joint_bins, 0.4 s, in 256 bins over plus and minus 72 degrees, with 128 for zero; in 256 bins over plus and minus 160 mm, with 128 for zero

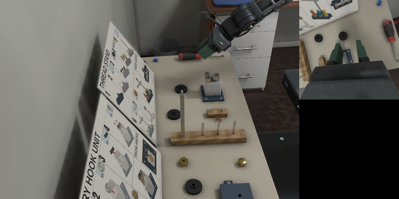R joints -12 6 110 145 -25 48, 567 58 156, 70 -10 -70, -16 -99 -1, 38. Torso joints 380. Base. Camera 719 1120 807, 5 -77 -63, -100 0 -8

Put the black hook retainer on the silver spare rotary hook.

128 127 129 127 128 128 104 128 196 123 112
